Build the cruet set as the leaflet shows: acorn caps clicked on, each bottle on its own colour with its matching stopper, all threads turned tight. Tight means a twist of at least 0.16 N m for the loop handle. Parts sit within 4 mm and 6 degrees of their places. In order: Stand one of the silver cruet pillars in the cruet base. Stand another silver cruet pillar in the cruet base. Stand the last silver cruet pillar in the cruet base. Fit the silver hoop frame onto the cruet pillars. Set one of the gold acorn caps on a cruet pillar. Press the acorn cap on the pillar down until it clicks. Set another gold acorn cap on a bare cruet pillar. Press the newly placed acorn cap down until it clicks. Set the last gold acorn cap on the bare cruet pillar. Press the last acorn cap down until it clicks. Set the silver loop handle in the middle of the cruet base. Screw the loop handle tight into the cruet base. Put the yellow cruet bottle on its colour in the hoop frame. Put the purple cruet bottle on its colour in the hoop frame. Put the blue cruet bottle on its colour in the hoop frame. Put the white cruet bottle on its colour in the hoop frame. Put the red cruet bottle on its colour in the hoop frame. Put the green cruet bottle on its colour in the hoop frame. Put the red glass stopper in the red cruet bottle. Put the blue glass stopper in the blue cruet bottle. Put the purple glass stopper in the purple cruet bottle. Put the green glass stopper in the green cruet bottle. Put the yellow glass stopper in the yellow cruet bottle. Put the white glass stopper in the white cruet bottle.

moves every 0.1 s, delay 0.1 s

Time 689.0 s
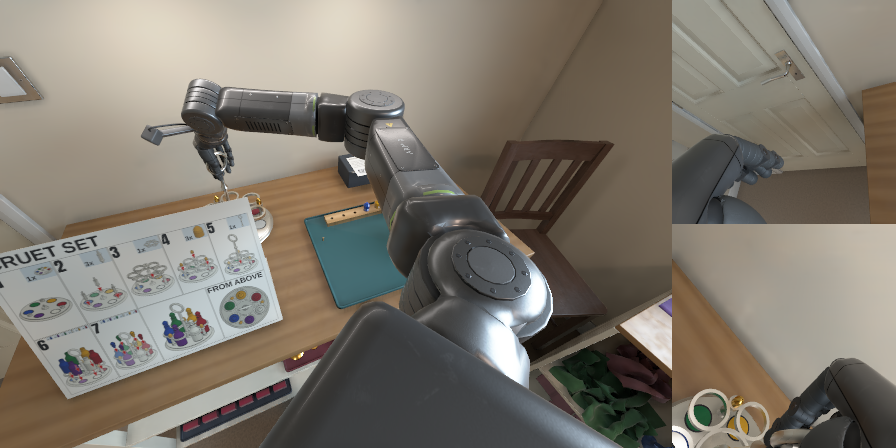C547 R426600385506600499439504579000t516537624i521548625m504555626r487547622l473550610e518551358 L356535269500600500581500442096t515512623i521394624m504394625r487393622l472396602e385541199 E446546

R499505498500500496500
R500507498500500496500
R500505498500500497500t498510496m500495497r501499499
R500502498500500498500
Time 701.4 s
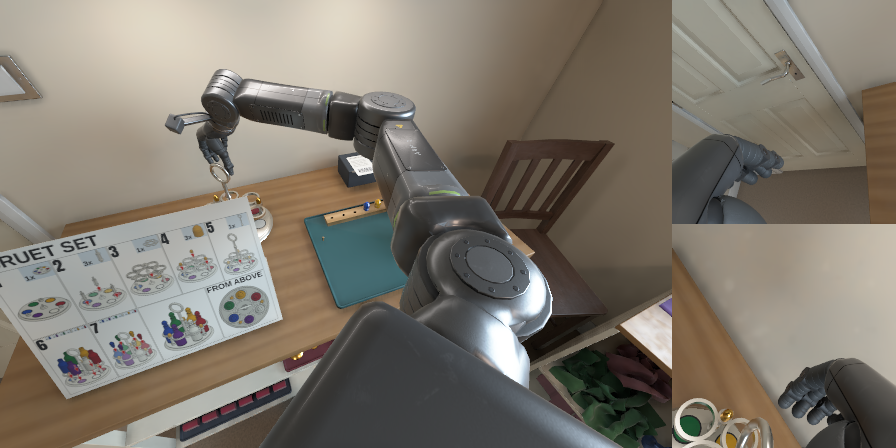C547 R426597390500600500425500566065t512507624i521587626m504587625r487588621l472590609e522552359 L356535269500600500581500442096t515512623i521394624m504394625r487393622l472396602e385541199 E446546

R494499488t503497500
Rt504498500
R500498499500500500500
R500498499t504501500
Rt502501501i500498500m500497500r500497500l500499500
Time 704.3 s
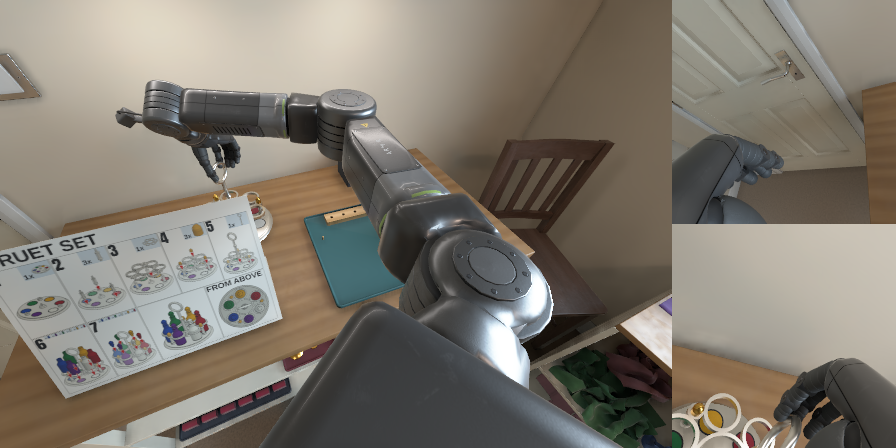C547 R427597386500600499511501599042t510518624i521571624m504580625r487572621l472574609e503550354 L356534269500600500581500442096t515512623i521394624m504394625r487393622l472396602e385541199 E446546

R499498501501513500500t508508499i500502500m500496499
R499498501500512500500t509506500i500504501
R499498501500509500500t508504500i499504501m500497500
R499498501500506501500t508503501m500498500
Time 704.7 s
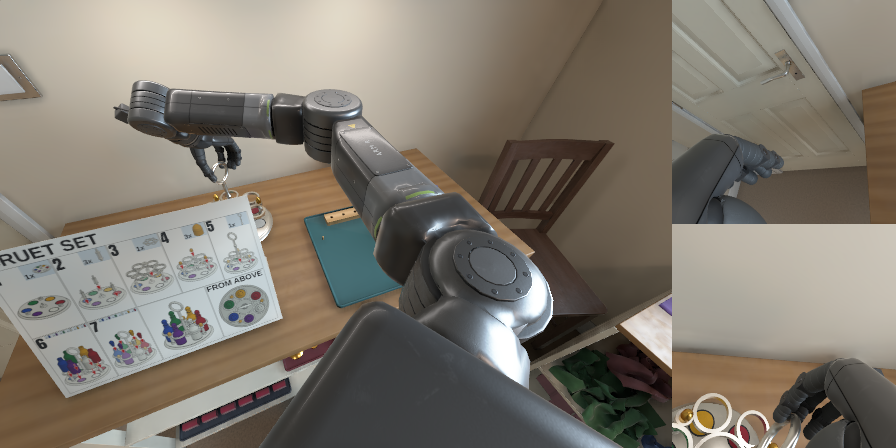C547 R427597386500600500529500596043t510517624i521572625m504579625r487572621l472574609e498550353 L356535269500600500581500442096t515512623i521394624m504394625r487393622l472396602e386541200 E446546

R499498501500505501500t507503500
R501499499500499500500t507503500
Ri500503500
R501499500
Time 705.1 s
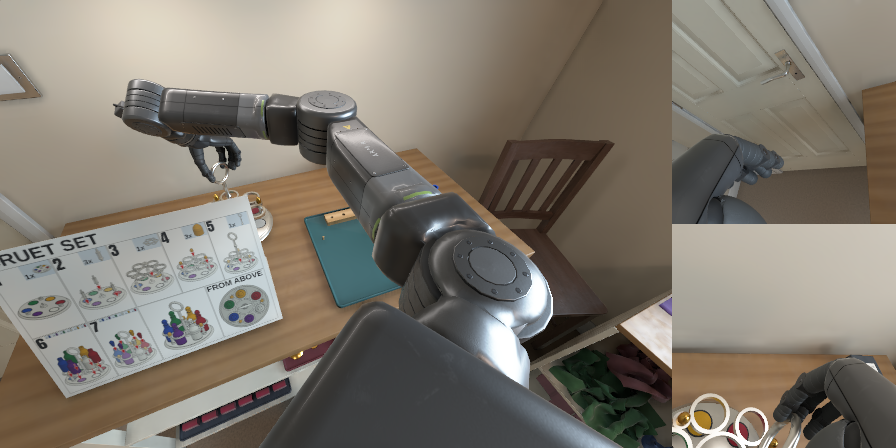C547 R427597385500600500531500595045t511516624i521573625m503580626r487572621l472574609e499550353 L356535269500600500581500442096t515512623i521394624m504394625r487393622l472396602e386541200 E446546

R501499500500500500500
hold
R500499501500502500500t505503500
R499499502500506500500
R499499503501510501500
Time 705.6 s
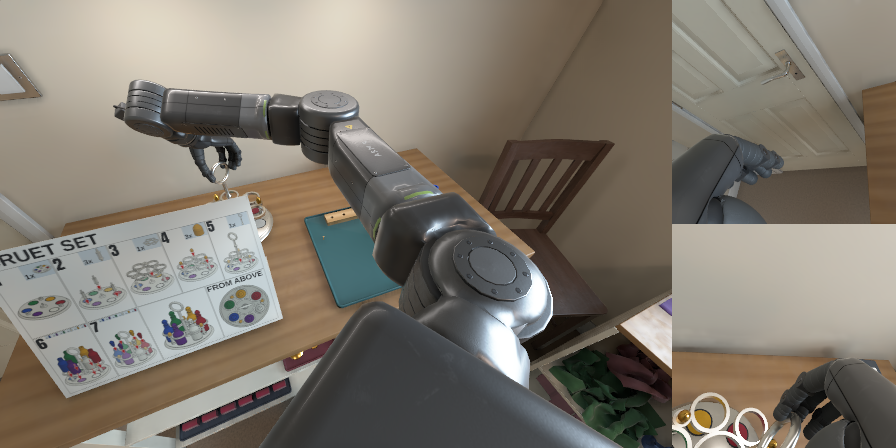C547 R427597386501600500532500595046t511515624i521573625m503579626r487572621l472574609e497550352 L356535269500600500581500442096t515512623i521394624m504394625r487393622l472396602e386541200 E446546

R500499503501511501500t506506500
R501499502500510500500t507511499i499501500m500497499
R501499501t505516498i499498500m500496499
Rt501516498i499496500m501495499
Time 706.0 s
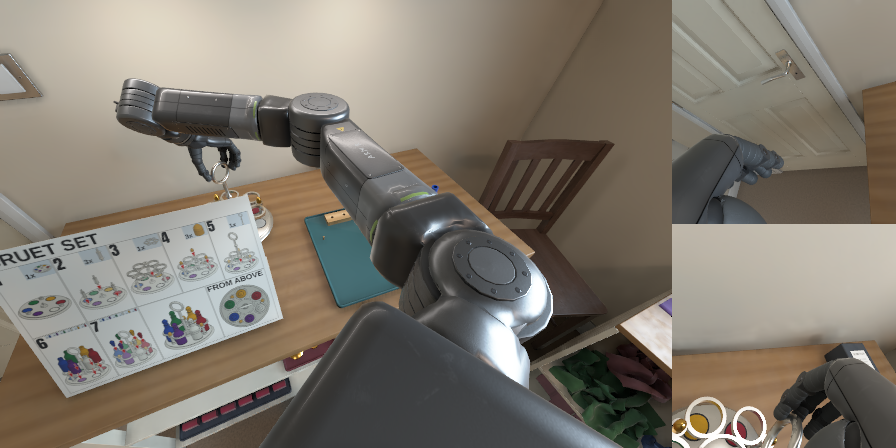C547 R427597386500600500545500589044t518517624i521573625m503579625r487572621l472574609e494551350 L356535269500600500581500442096t515512623i521394624m504394625r487393622l472396602e386541199 E446546

Rt497509499i500497500r500499500
Rt496502500m501495500r500497500l500497500
R502499498500502500500m500496500l500498500
R501499498500506500500t495491501i500507501m500502500r500506501l500503501
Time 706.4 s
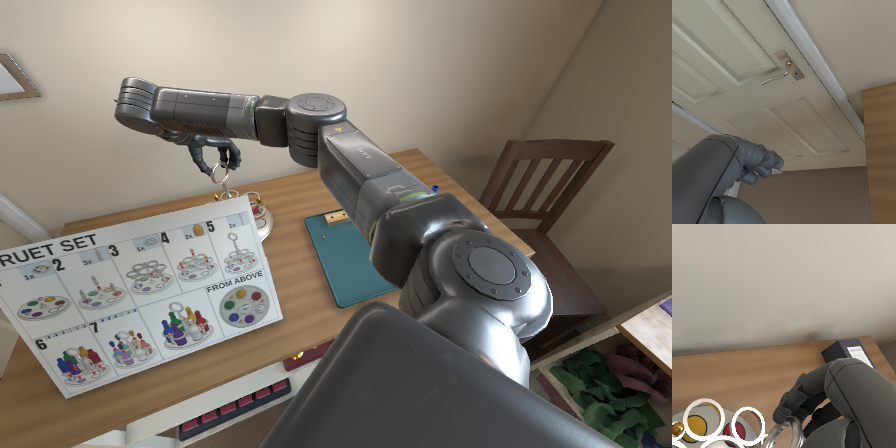C547 R427597386500600500546500589031t520527623i521570625m504577626r487571621l472573609e494550350 L357535269500600500581500442096t515512623i521394624m504394625r487393622l472396602e386541199 E446546

R500499499500508500500t495482502i500516501m500510500r500516501l500513501
R500499499500508500500t496477501i500519500m500513499r500517501l500519499
R500499498500507500500t497481500i500514500m500511500r500513499
Rt499490499i500506500r500507499
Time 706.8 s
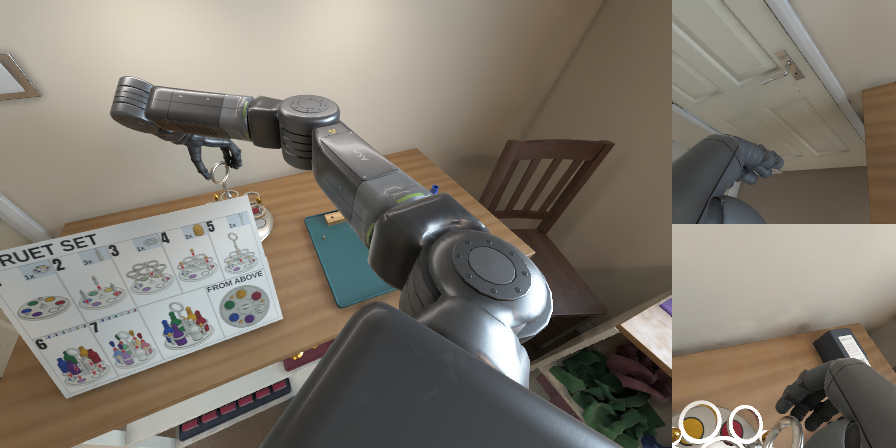C547 R427597387500600500556500583064t515508625i521587626m504587625r487586622l472588609e490551348 L357535269500600500581500442096t515512623i521394624m504394625r487393622l472396602e386541199 E446546

Rt500497500
Rt501501500
hold
Rt500501500
R502498499500498500500
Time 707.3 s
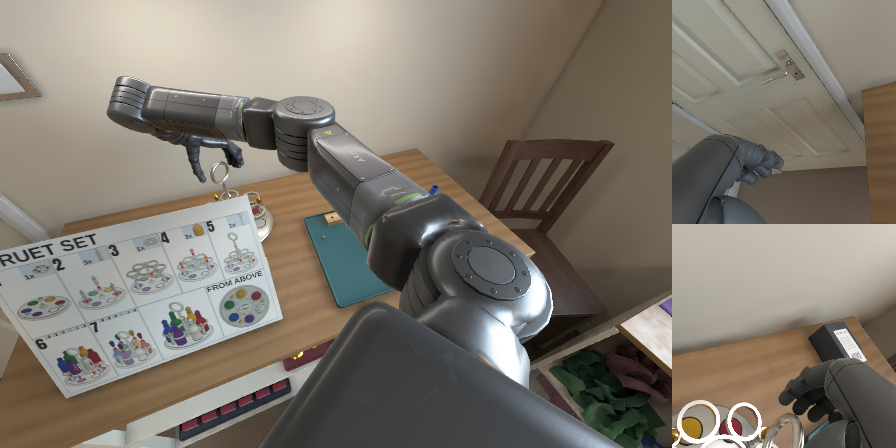C547 R427597386500600500557500582072t515503625i521590626m504591626r487591621l472592608e489551348 L356535269500600500581500442096t515512623i521394624m504394625r487393622l472396602e386541199 E446546

R504498498500493500500
R505498497500488500500
R505499498500486500500
R503499499500488500500
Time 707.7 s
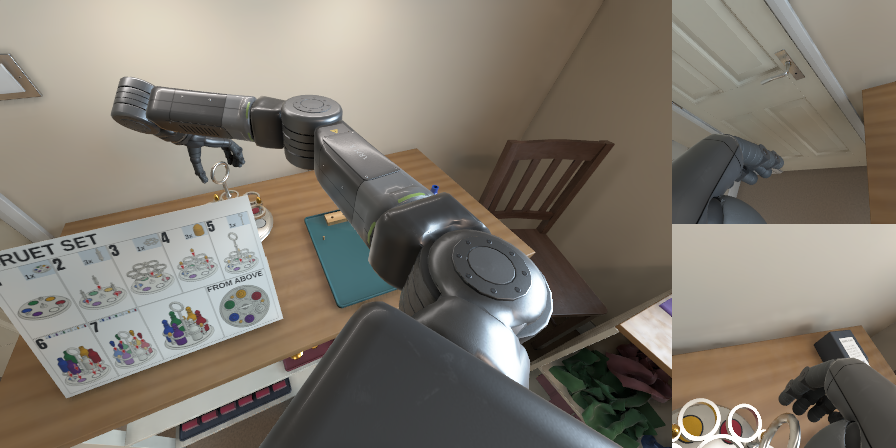C547 R428596386501600500547500588072t515503625i521590626m504591626r487591621l472592608e495551351 L357535269500600500581500442096t515512623i521394624m504394625r487393622l472396602e386541199 E446546

R501499499500493501500
hold
hold
hold
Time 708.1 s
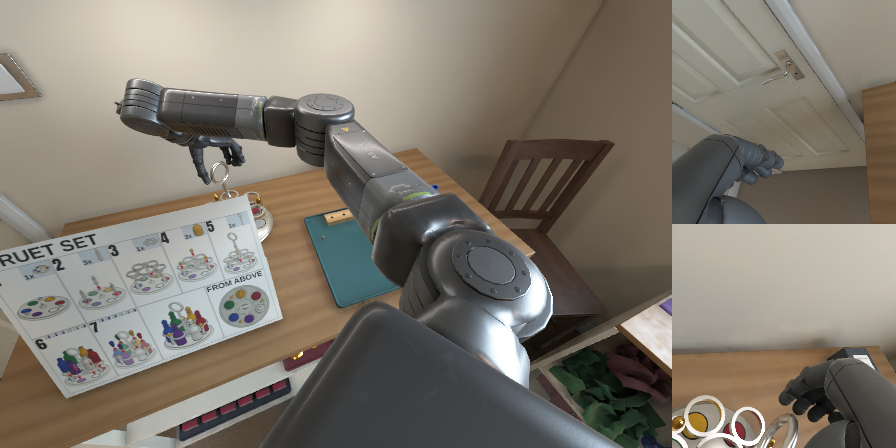C547 R428597386500600500539500592072t515503625i521590626m504591626r487591621l472592608e497551352 L356535269500600500581500442096t515512623i521394624m504394625r487393622l472396602e386541199 E446546

hold
hold
R502499500
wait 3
R501499498500498500500t500504500i500497500m500496500r500495500l500493501e500496500
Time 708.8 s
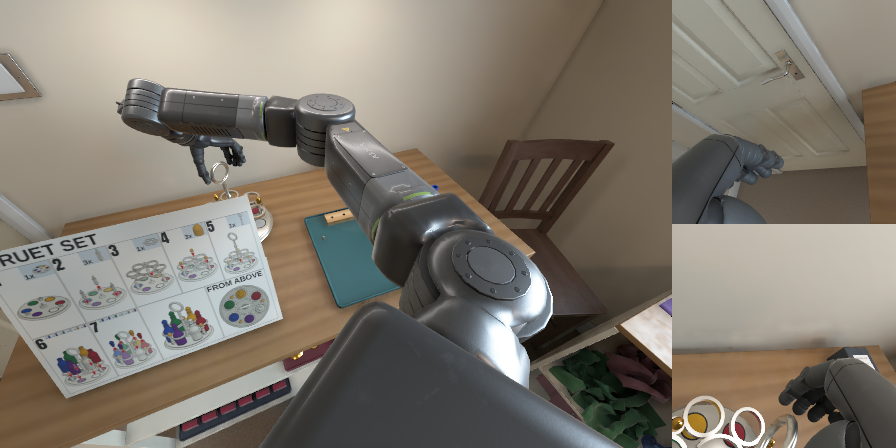C547 R428597386500600500539500592072t515503625i521590626m504591626r487591621l472592608e497551352 L356535269500600500581500442096t515512623i521394624m504394625r487393622l472396602e386541199 E446546

R500499497500497500500m500495500l500492501
R500499498500497500500t500504500i500497500m500495500r500495500l500493500
R500501498500497500500t500504500i500497500m500495500r500495500l500495500
Rt500504500i500497500m500495500r500495500l500495500
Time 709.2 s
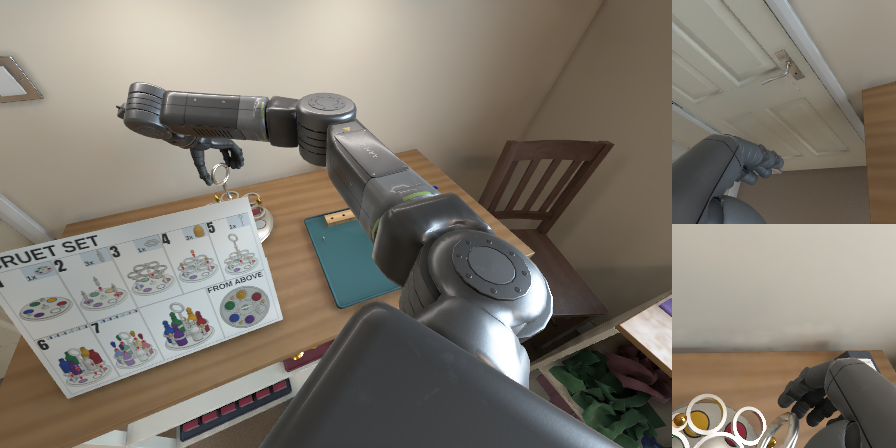C547 R428598386500600500535500594063t515508625i521587626m504585626r487585621l472582609e498551352 L356535269500600500581500442096t515512623i521394624m504394625r487393622l472396602e386541199 E446546

Rt500504500i500497500m500495500r500495500l500494500
Rt500504500i500496500m500495500r500495500l500495500
Rt500504500i500496500m500494500r500495500l500495500
Rt500504500i500496500m500494500r500495500l500494500
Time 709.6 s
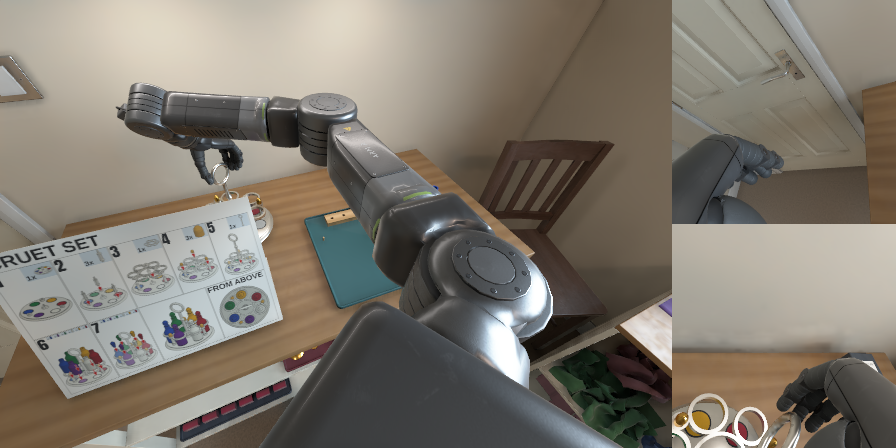C547 R428598386500600500535500594053t515512625i521582626m504578626r487578621l472576609e498551352 L356535269500600500581500442096t515512623i521394624m504394625r487393622l472396602e386541199 E446546

Rt500499500i500496500m500494500r500495500l500495500
Ri500495500m500494500r500495500l500495500
Ri500500499m501494500r500495500l500495500
Rm501493500r500495500l500495500
